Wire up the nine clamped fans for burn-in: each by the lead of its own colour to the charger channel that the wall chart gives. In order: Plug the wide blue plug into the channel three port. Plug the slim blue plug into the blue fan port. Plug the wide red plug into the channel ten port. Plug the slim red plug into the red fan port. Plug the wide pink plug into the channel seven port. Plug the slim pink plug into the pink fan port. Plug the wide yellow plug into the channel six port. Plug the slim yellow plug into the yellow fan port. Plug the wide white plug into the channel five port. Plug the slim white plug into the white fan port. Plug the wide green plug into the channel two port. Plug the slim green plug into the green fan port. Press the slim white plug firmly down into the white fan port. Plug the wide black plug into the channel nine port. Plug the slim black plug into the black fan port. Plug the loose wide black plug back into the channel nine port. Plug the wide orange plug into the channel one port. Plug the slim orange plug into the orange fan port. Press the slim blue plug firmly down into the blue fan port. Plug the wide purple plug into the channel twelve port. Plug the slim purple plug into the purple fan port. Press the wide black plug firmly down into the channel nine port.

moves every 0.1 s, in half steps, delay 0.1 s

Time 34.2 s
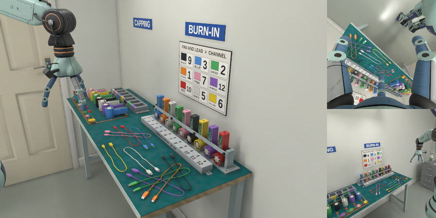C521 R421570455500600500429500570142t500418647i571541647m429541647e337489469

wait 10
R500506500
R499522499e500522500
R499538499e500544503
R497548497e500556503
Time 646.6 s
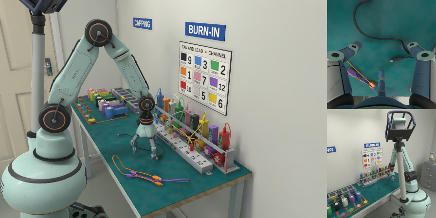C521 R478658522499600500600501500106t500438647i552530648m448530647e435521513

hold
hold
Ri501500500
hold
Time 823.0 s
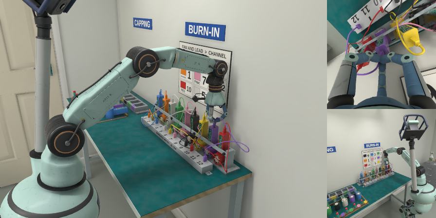C521 R556621525503600497551501586000t500490632i503502632m491507633e479544487

R500514503
R498514504
hold
hold
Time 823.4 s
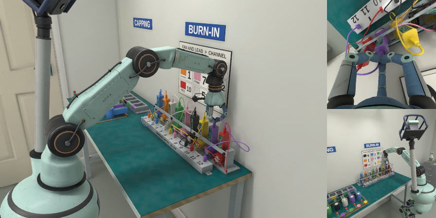C521 R556621526503600496551501586000t500490632i503502632m492507633e479544487

hold
R500514503
R500512506
R500508503
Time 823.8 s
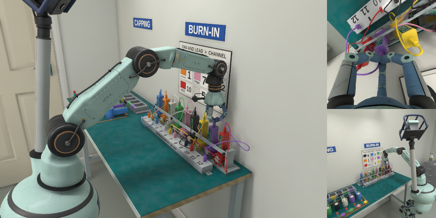C521 R556621526503600496551501586000t500490632i503502632m492507633e479544487

R500502500i483490482m518486482
Rt500508494i491494489m511491489
Rt500498499i504502498m499497497
Rt500491502i513507501m491502501
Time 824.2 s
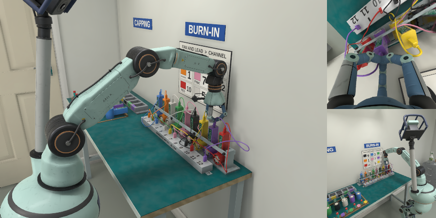C521 R555622526503600496551502586000t500492631i501501631m494507631e479544487

Rt500491502i513507502m491502502
Rm493502502
hold
hold
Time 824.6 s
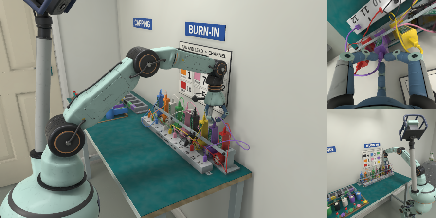C521 R555622526503600496551502586017t500483633i514508632m486509632e479545487

R500498500
R500490500
R501482499
R500486500
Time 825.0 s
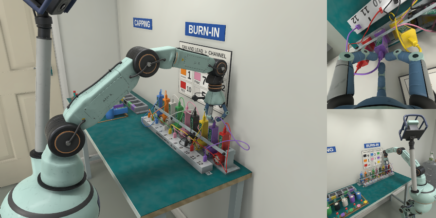C521 R555620526503600496551502586020t500482633i515509633m485509633e478544487

R500496500
hold
hold
R497486503t500497500i503502500m497502500
R493470504
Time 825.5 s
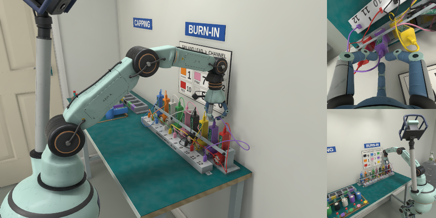C521 R556619526503600496551502586020t500482633i515509633m485509633e478544487

R479452501
R462442494m499500500
R437442479501500501500
R415450464
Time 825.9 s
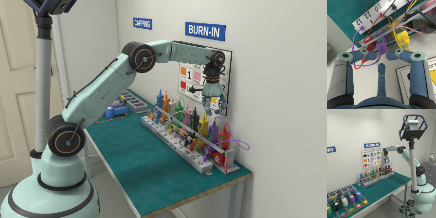C521 R551610526503600496551502586026t500479633i518510633m482511633e474538486

R403460453503500503500
R399468449
R403474448501500504500
R402476449501500504500
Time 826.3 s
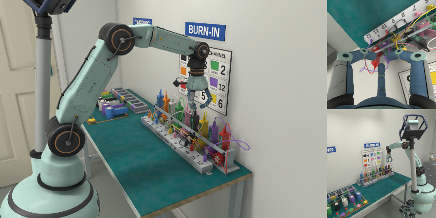C521 R531601517503600498551500586026t500479633i518511633m482510633e456521476

R411478454
R420480457501502504500
R435484465
R453488475500500503500
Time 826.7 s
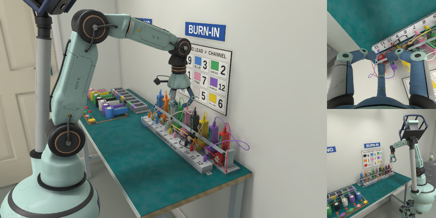C521 R512596507501600500551500586026t500479633i518511633m482510633e438511466

R475494488
hold
hold
hold
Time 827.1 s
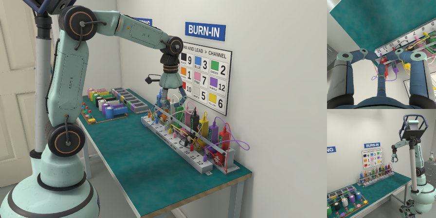C521 R505594504500600500551500586026t500479633i518511633m482510633e432509462

R518502508t500501500
R537506517t500504498i495497497m505497497
R561514528t500503500i497498500m503499500
R579518536499500499500t500505498i494496497m506497497
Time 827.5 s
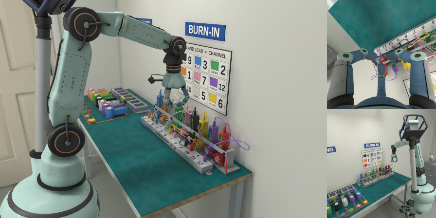C521 R509595505500600500551500586024t500480632i517510632m483510632e436510464

R594522544497500497500t500499501i501500501m499500501
R603524547497500497500t500499501i501501501m499500501
R607532548497500497500
R606538547499500496500
